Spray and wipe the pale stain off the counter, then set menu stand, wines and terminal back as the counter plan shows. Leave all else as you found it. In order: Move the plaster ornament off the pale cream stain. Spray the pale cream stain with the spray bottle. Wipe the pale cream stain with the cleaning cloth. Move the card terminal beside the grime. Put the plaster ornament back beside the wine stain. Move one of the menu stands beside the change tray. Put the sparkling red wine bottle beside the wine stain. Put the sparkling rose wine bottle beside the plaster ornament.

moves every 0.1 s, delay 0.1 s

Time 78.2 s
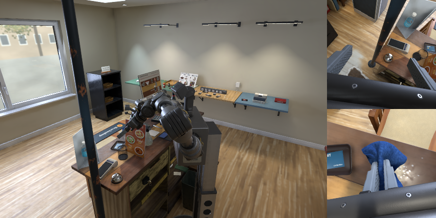C522 R404720671451587502504500600010e491637691 L440621484430569515522500598110e510573415

R505538505
R502534501
R501529500
R500520500
R501512500e500509499
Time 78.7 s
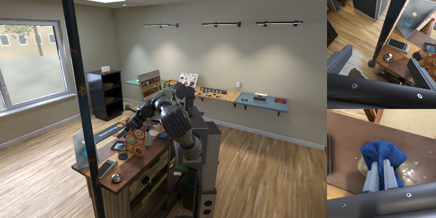C522 R406737672451587502504500600010e490643691 L440621484430570515522500598110e510573415

R501506500e500505500
R502505500e500503500
hold
hold
hold
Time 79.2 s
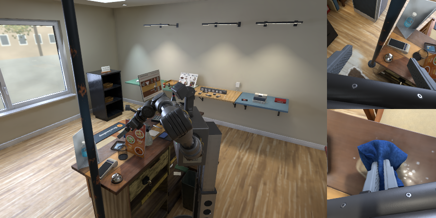C522 R406738672450586502504500600010e490645691 L441621483430569515522500598110e510574415

hold
R500505500500499499500
R503505505
R508504513
R507505522
R497505527500499498500
R485505518
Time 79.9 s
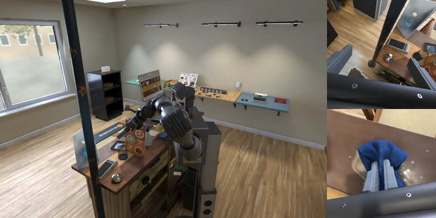C522 R407738676450586501503500600010e493646692 L440621483430569515522500598110e510574415

R475505499
R473505479
R477505465
R490505461
R504504463
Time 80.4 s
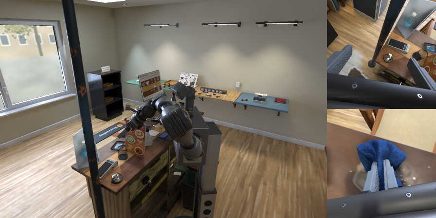C522 R398738674450587501503500600010e484646688 L441621484430569515522500598110e510574415

R517504473
R528504484
R534504501
R536504515
R531504528
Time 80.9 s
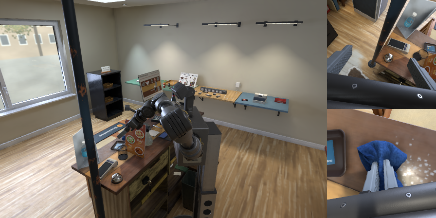C522 R405738663450587501503500600010e486646689 L440621483430569515522500598110e510574415

R523505536
R510505539500500499500
R497505537
R484505528
R473505517
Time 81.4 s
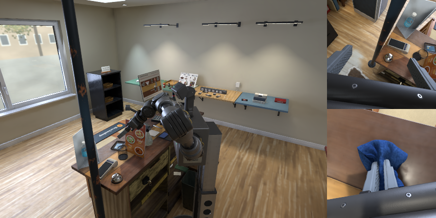C522 R413738678450587500503501600010e499647694 L441621483430569515522500598110e510574415

R467505502
R466505487
R471505474
R478505464
R490505461
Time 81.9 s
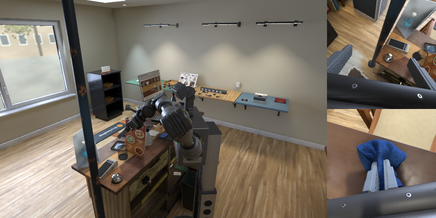C522 R400739677450587501503500600010e487647689 L441621484430569515522500598110e510574415

R503504462 L499500500
R517504472
R527504484
R534504501 L500500502
R536504516
